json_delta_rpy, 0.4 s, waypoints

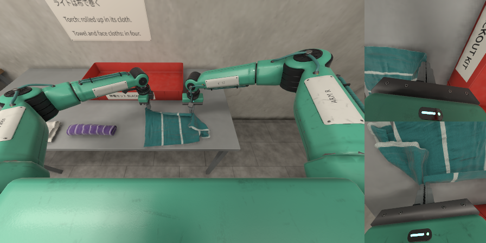R 606 -56 54, -1 0 -100, 0 100 0, 3. L 631 206 64, 0 0 -100, 100 1 0, 1. Base. Head 0 55. Camera 128 1 626, 57 0 -82, 0 -100 0

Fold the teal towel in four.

{"right": {"position": {"x": 46.1, "y": 10.4, "z": -25.4}, "rotation": {"roll": 0.1, "pitch": -0.3, "yaw": 0.0}, "grip": 0.03}, "left": {"position": {"x": 44.9, "y": 9.2, "z": -30.7}, "rotation": {"roll": 0.0, "pitch": -0.3, "yaw": 0.0}}, "base": {"forward": 0.0, "left": -0.1, "turn_left": 0.0}}
